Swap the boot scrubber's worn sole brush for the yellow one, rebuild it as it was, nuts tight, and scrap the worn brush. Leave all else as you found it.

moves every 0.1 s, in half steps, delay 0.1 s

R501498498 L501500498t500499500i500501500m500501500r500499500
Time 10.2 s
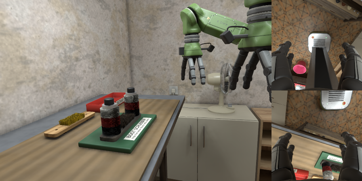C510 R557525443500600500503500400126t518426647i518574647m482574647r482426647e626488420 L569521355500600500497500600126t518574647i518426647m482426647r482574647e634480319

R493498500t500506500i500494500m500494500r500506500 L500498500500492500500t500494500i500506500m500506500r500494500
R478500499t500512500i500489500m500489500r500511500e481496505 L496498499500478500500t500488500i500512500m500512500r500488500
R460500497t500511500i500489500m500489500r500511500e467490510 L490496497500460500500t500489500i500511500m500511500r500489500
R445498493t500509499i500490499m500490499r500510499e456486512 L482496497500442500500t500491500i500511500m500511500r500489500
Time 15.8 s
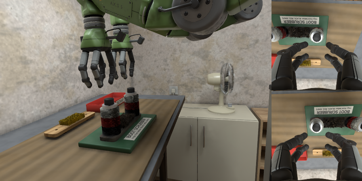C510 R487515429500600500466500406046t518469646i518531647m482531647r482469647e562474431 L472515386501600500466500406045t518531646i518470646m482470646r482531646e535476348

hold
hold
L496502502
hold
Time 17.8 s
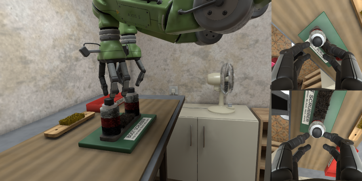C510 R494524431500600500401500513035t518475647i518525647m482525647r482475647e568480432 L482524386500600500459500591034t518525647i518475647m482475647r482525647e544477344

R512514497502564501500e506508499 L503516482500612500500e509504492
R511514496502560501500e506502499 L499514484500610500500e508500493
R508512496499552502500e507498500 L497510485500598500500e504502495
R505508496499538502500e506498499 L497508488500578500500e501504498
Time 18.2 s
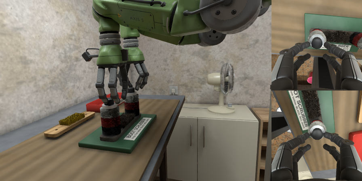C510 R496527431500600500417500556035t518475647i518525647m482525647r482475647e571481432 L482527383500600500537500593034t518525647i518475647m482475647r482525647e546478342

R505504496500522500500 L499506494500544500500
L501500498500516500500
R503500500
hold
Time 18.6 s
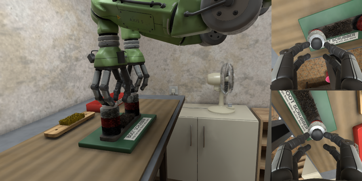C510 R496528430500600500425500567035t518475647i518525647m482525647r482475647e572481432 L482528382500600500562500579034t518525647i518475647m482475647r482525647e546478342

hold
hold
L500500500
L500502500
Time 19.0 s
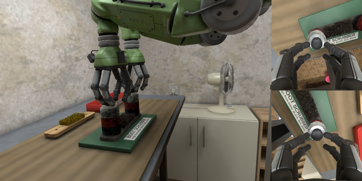C510 R496528430500600500425500566035t518475647i518525647m482525647r482475647e572481432 L482528382500600500561500579034t518525647i518475647m482475647r482525647e546478342

hold
hold
L503498500
hold
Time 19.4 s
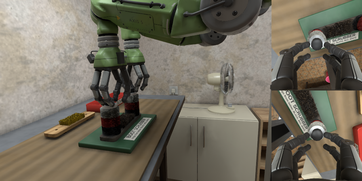C510 R496528430500600500425500566035t518475647i518525647m482525647r482475647e572481432 L481528382500600500561500579034t518525647i518475647m482475647r482525647e546478342

R503500500t500505500i500495500m500495500r500505500 L503500500t500494500i500505500m500505500r500495500
R500500500499498502500 L500500500502498501500
R500500500499496502500t500505500i500495500m500495500r500505500 Lt500494500i500505500m500505500r500495500
R500500500500496500500t500505500i500500499m500495500r500505500 L502498501502496501500t500499500i500505500m500505500r500495500
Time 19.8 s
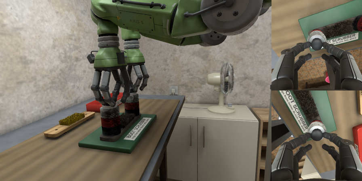C510 R496529430500600500425500566028t518479647i518522647m482522647r482479647e572481432 L481528382500600500561500579027t518521647i518478647m482479647r482522647e546478342

R500500500500492500500t500508497i500488496m500489496r500511496 L503498502500492500500t500498499i500502500m500501500r500499500
R500498500502488501500t500523489i500466484m500468484r500532484 L503500502500488500500t500482493i500524490m500522491r500478491
R496498502502464501500t500535478i500451467m500456468r500544468 L504500505500464500500t500468483i500543474m500540475r500460475
R491496506500424500500t500536477i500450464m500464472r500535472 L506498509500428500500t500461476i500551462m500544466r500456466
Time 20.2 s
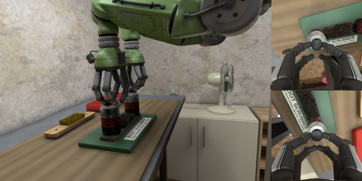C510 R496529430500600500420500559022t519482646i518520646m482505641r482495641e572481432 L481529382500600500554500584022t518519646i518480646m482493642r482508642e546479342

R486496505500394500500t500535479i500451467m500468477r500532477 L505496514500402500500t500466479i500547468m500530478r500470478
R483494502499386502500t500533481i500453469m500470479r500530479 L503496515500394500500t500468483i500543473m500526483r500474483
R484494498499384502500t500532482i500454471m500471481r500529480 L502496514500392500500t501470484i500542475m500525485r500475485
R484494495502384501500t500531483i500455472m500472481r500528481 L497496513502392501500t501471485m500524485r500476485
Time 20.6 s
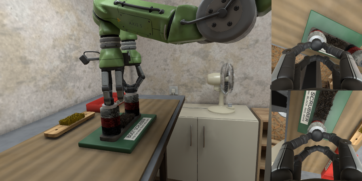C510 R493529431500600500401500489021t519483645i518519646m482505640r482496640e569478432 L482529385500600500488500599021t518518646i518481646m482495640r482505640e545482343

R486494489502386501500i500456473m500472482r500528482e484496498 L496496512502394501500i500541476r500476485e494510505
R488494486500386500500t499530484i500457474m500473483r500527483e484498498 L493496510500394500500t500472486i500540477m500523486r500477486
R492496484500384500500i500457475 L491496508500392500500t500472486i500539477m500522486r500478486
R495496481500384500500t500529485i500458476m500474484r500526483e490494497 L488496506500392500500t500473486i500538478m500521487r500479487e490508507
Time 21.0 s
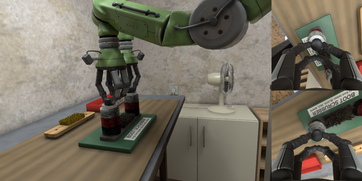C510 R489529430500600500442500419021t518483646i518519646m482505641r482495641e566476432 L480529388500600500422500562021t519518646i518481646m482495641r482505641e542485345

R497496480500384500500t500528486i500459478m500475485r500524485 L488496503500392500500t500473487i500537479r500479488
R503496480500384500500i500461479m500477486r500523486e495500496 L487496500500392500500t500474487m500520488r500480488e490502507
R507496480500386500500t500526487i500462480m500478487r500522487 L488496496500392500500
R509496482500386500500t500525488i500464481m500480488r500520488 L488496493500392500500
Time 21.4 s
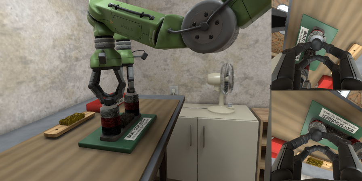C510 R489529426499600500522500403021t518482646i518519646m482505641r482495641e566475431 L477529389500600501401500488021t519518646i518481646m482495641r482505641e539487347

R513496483500384500500t500524489i500465483m500481489r500519489 L489496491500392500500
R518496486502384501500i500466484m500482490r500518490 L491496488500392500500e490502503
R519496489502384501500t500523489i500467484m500483490 L495496486500392500500e494494501
R520498493501386498500t500523490i500468485m500484491r500517491 L497496485500394500500e497494498
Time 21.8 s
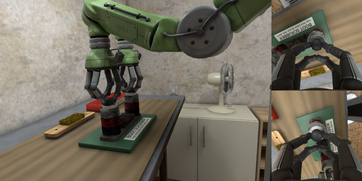C510 R491529423499600500588501452021t518482646i518519646m482505642r482495642e568472430 L474529387500600501438500421021t519518646i518481646m482495641r482505641e537489348

R522498497500386500500t500521491i500470486m500485492r500515492 L499496484500394500500e498500499
R522498501500386500500i500471487m500486493r500514493 L502496484500392500500e500500497
R521498506502384501500t500520491i500472487m500487493r500513493 L505496484500392500500e504498495
R520498507502384501500t500519492i500473488m500488494 L509496484501392498500e505498494
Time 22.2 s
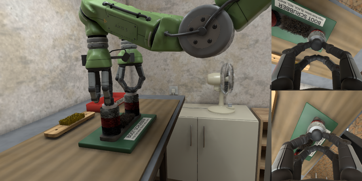C510 R494529423500600500594500533022t519482646i518519646m482505642r482495642e571469431 L473529384499600500511500401021t519518646i518481646m482495641r482505641e537489347

R517498511500384500500i500474489m500489494r500512494 L511496486501394498500e508498493
R515498514500384500500r500511494 L514496488501394498500e509496494
R511498516500386500500 L516496489500392500500e510498493
R507498518502384501500 L518496493500392500500e510500493
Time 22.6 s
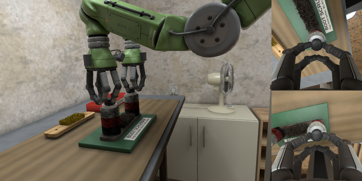C510 R497529425500600500538500592022t519482646i518519646m482506642r482495642e574470431 L475529381500600500578501437021t518518646i518481646m482495641r482505641e539489345

R504498518502384501500t499518493m500489495 L518496496500392500500
R499498517500384500500 L518496499501394498500
R497498513500410500500 L514496501501416498500
R500498507500454500500t500517493i501475490m500490495r500510495 L509496502500458500500
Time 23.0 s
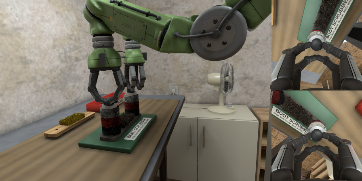C510 R497529429500600500458500591022t518482646i518519646m482506642r482495642e574470432 L478529380500600500600500509021t519518646i518481646m482495641r482505641e542491344

Ri501476490m500491495r500509495
Rt500516494i501477491m500492496r500508496
L502496501502500501500
hold
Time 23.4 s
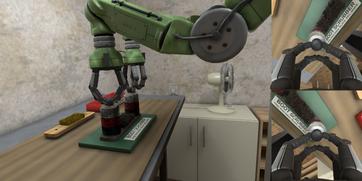C510 R497529429500600500448500586022t518481646i518519646m482506642r482495642e574470432 L478529380500600500598500519021t519518646i518481646m482495641r482505641e542491344

hold
Ri500478491 L502496501500500500500
hold
hold
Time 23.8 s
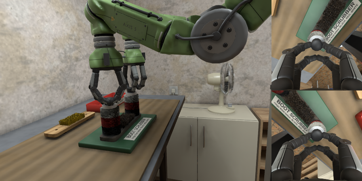C510 R497529429500600500448500586022t518481647i518519646m482506642r482495642e574470432 L478529380500600500598500519021t519518646i518481646m482495641r482505641e542492344

R503494500t500508497i500489496m500496498r500504498e500508500 L502492501t500487495i500520492m500510495r500490495
R503494500500502500500t500499500i500499500m500499500r500501500e500512500 L502492501500502500500t500501500i500501500m500501500r500499500
R503494500500504500500i500501500m500501500r500499500e500510500 L500492500500506500500i500499500m500499500r500501500
R504496498499514502500t500499500i500501500m500501500r500499500e500516500 L500494500502516501500t500501500i500499500m500499500r500501500e497494500
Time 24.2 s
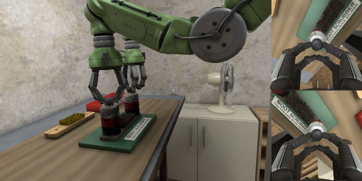C510 R497528429500600500449500586025t518480647i518521647m482507643r482494643e574472432 L478528380500600500598500518025t519521647i518480647m482494642r482507642e542491344

R506496492499554502500t500499500i500501500m500502500r500498500 L496496499502552501500t500500499i500499499m500499499r500501499
R507498485500596500500t500498500i500502500m500503500r500497500e497530498 L490498500500592500500t500501499i500498500m500498500r500502500e496474502
R502498481500618500500t500494499i500506499m500512502r500488502e494528498 L485500503500614500500t500504499i500495499m500489502r500511502
R499500482500622500500i500506499m500513503r500486503e492522497 L485500506500618500500t500505500i500495500m500486504r500513504
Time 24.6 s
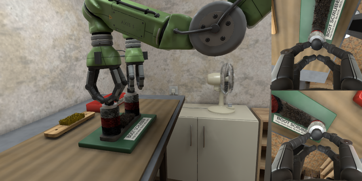C510 R498528427499600500495500600030t518477647i518523647m482510643r482491643e574476431 L476527380500600500596500472030t519522646i518477647m482492641r482509641e541488345

R496502482500622500500t500498500i500502500m500512503r500487503 L487500510500618500500t500502501i500497500m500487504r500513504
R492500484498622499500i500499500m500508502r500492502 L492498514500618500500i500500501m500491503r500508503
R490498487498622499500 L495498516500618500500i500501500r500505501
R487498490500622500500t500501500r500498501 L498498516502618501500m500497501r500503501
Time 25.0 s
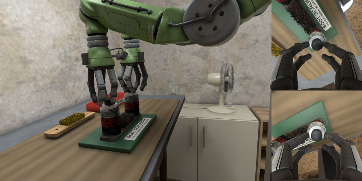C510 R496528424500600500575500567037t518474647i518526647m482523646r482477646e572481431 L473528383500600500541500409036t519525647i518473647m482477646r482523646e539483346

R485498493500622500500 L502498517500618503500
R485498496500622500500r500499500 L505500516499618502500
R484498501500622500500 L511500516500618500500m500499500
R484500505499622502500 L512498514500618500500
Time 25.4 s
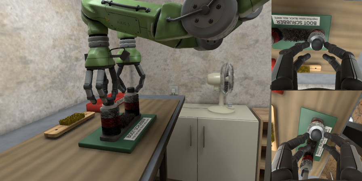C510 R492528422500600500599500484035t518474647i518526646m482525646r482475647e567485430 L474528387500600500457500410035t519525647i518474646m482475647r482525647e538480347

R486498509499622502500 L516498512500618500500
R490498513500622500500 L517498508500620500500
R493498515500620500500e488502503 L519498505500618500500e511496496
R495500516500622500500e492496504 L522498501502618501500e512502494
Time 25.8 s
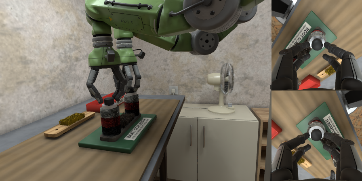C510 R489528425500600500550500413035t518474647i518526646m482525646r482475646e563489430 L476528389500600500403500475035t519525647i518474646m482475647r482525647e540476347

R501500518498622499500e496496505 L521500499500618500500e514504491
R504498518500622500500e501500506 L518500493499618502500e513504493
R507498518500622500500e506500505 L516500489500620500500e513504490
R511498516500622500500e509500504 L515498487500618500500e513502490
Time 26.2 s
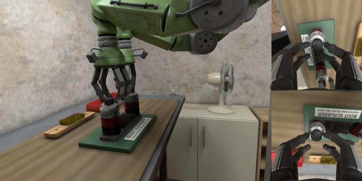C510 R489528428500600500464500407035t518475647i518526646m482525646r482475646e562488431 L480528388499600500418500557035t519525647i518474646m482475647r482525647e543477345

R515498514500622500500e513500503 L512498484500618500500e512502491
R518500509500622500500e516500502 L508498483500618500500e510504493
R519500505500620500500e517500501 L506500482500618500500e508500493
R519498502500622500500e517500501 L501500483500620500500e506500495
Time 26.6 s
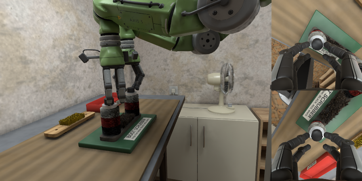C510 R492528431500600500405500469035t518474647i518526646m482525646r482475646e565488432 L482528385500600500490500599035t519525647i518474646m482475647r482525647e545478343

R520500500500622500500e517500501 L496500482500620500500e502502497
R518500496500614500500e516506499 L494498485499612502500e501498498
R511498496500572500500 L497498490499570502500e501496498
R505498496500528500500 L501498496500526500500
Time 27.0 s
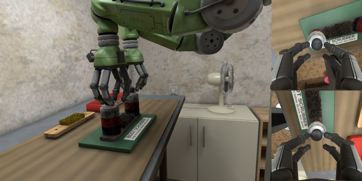C510 R495528431500600500413500549035t518474647i518526646m482525646r482475646e568489432 L481528382500600500565500576035t519525647i518474646m482475647r482525647e546477342

L501500498
R503500500 L502500501500500500500
hold
hold
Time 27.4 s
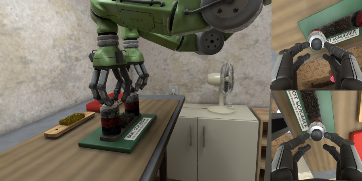C510 R496528431500600500416500554035t518474647i518526646m482525646r482475646e569489432 L481528382500600500569500573035t519525647i518474646m482475647r482525647e546477342

R503500500 L501500498
R503504500
L503500500
hold
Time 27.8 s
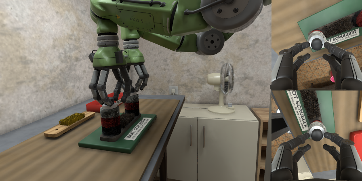C510 R496529431500600500416500554035t518474647i518526646m482525646r482475646e569489432 L481528381500600500569500573035t519525647i518474646m482475647r482525647e546477342

hold
R500498500t500501500i500499500r500501500 Lt500498500i500501500m500501500r500499500
R500498500499498502500t500505500i500495500m500496500r500505500 L501500498500498500500t500494500i500505500m500505500r500495500
R500498500499496502500 L501500498500496500500
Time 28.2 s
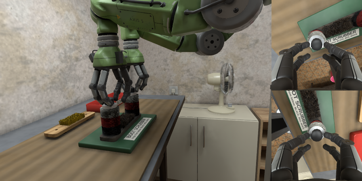C510 R495529431500600500415500553034t518475647i518525646m482525646r482475646e569489432 L481528382500600500568500573033t519524647i518475646m482475647r482525647e546477342

R502500501500494500500t500505500i500495500m500496500r500505500 L502500501500494500500t500494500i500505500m500505500r500495500
R502500501500490500500t500501500i500495500m500496500r500505500 L503498502500490500500t500500499i500505500m500505500r500495500
R499498502500480500500i500500501m500496500 L503498502500480500500t500491497i500511497m500511497r500489497
R493498502500444500500t500508497i500490497m500491497r500509497 L505498506500444500500t500475489i500533484m500531484r500469484
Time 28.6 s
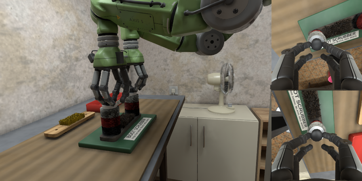C510 R495529431500600500412500548027t518479647i518521647m482520646r482482646e569489432 L481528382500600500564500577026t519521647i518479647m482482647r482518647e546478342

R488500503502406501500t500525489i500467484m500470485r500530485 L507498513500406500500t500462478i500548467m500544468r500456468
R486498502502388501500t500537478i500451466m500456469r500544468 L505496516500386500500t500462476i500548465
R484496498502384501500t500539475i500449461m500462470r500538469 L502496517500382500500t500468481i500543472m500527481r500473481
R485496493500384500500t500537478i500451465m500467476r500534475 L498496516499382502500t500471484i500540476m500524485r500476485
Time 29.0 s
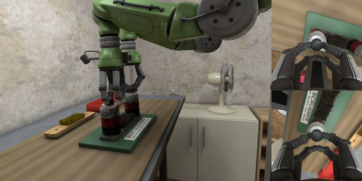C510 R492529431500600500401500483021t518482646i518519646m482505640r482496640e567487432 L482528385501600500502500600021t518517646i518481646m482495640r482504640e545481343

R486496492500384500500t500535480i500453468m500470479r500531478e488474499 L496496515500382503500t500472485i500539477m500523486r500477486
R487496487500384500500t500533482i500455471m500471481r500529480e491472498 L493494512502382501500t500473486i500539478m500522487r500478487
R492496484502384501500t500532484i500456473m500473483r500528482 L490494510500382500500i500538478
R496496482500384503500t500530485i500458475m500474484r500526483 L488496509500382500500
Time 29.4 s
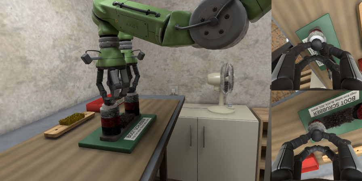C510 R489529429500600500447500415021t518482646i518519646m482505641r482496641e565482431 L480528388500600500426500567021t518518646i518481646m482495641r482505641e542485345

R499496482500384500500t500529485i500459476m500475485r500525484 L486496505500382500500i500537479m500521487r500479487
R502496481500384500500t500528487i500461479m500477487r500523486 L486494502500382500500e483506509
R506496482500384500500t500526487i500464480m500479488r500521487 L487496497500384500500e487498507
R511496483500384500500t500525489i500465482m500481489r500519489 L486496495499382502500e489496504
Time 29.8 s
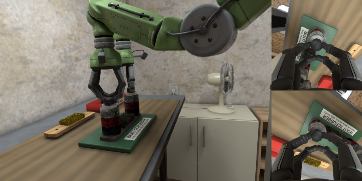C510 R489529426500600500529500404021t519482646i518519646m482505641r482496641e565478431 L477528389500600500401500488021t518518646i518481646m482495641r482505641e538488348

R514496485502384501500t499523489i500467483m500483490r500517490 L489496491500382500500t501474487m500521488e489498504
R517496488500384500500t499522490i500468484m500484491r500516491e511492499 L491496488500382500500e492498501
R517496491500384500500t500521491i500469485m500485492r500515492e511502499 L494496485500382500500e494498501
R519496495500384500500i500470486m500486493e513506500 L497496485500382500500e497496498
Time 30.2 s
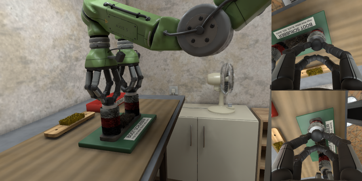C510 R491529423500600500591500458021t518482646i518519646m482506642r482495642e567475430 L474528387500600500444500417021t519518646i518481646m482495641r482505641e537488348

R521496499502384501500r500514492e514504501 L501496483500384500500e500498497
R520498503502384501500t500520491i501471486m500487493e514504501 L503496482500384500500e504498495
R519498505500382500500t499520492i501472487m500488494r500513493e513502503 L508496483500382500500e505498494
R518496509500382500500t499519492i501473488r500512494e513500503 L511496486500382500500e508498493
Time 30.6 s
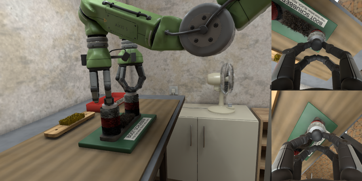C510 R495529423500600500592500540021t519482646i518519646m482506642r482495642e571477431 L473528383499600500526500403021t519518646i518481646m482495641r482505641e537488347

R516496512500384500500i501473488e510502503 L513496487501382498500e510498493
R512498514500384500500i501474488m500489494r500511494e509504502 L516496489501382498500e512496491
R509498517502382501500t500518493i501474489m500490495e506500502 L519496492500382500500e512500494
R507498518502384501500i501475489r500511495e503498502 L520496497500384500500e511508496
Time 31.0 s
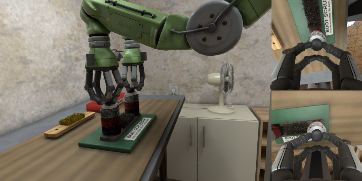C510 R497528425500600500530500595022t518482646i518519646m482506642r482495642e573477431 L476528380500600500590500456021t519518646i518481646m482495641r482505641e540488345

R502498517500392500500i501475489r500510495e500496503 L518496499500390500500e504504498
R501496511500430500500i501475489m500491495e499496502 L513496500500430500500
Rt500517494i501476490m500491496r500509495
Ri501477490m500492496 L502496501502496501500
